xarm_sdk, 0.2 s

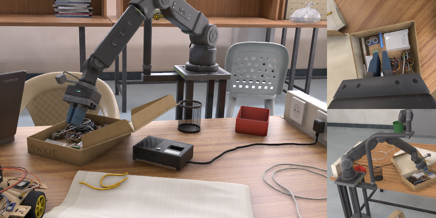R 368 -515 841, 45 -36 -82, -63 -78 0, 8. Camera 1523 -513 1249, -93 22 -31, 22 98 3
arm.set_servo_cartesian([367.9, -515.0, 840.5, -179.9, -35.2, -38.8])
arm.set_gripper_position(76)

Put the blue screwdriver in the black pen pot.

arm.set_servo_cartesian([379.1, -524.3, 820.6, -179.9, -35.1, -38.3])
arm.set_gripper_position(83)
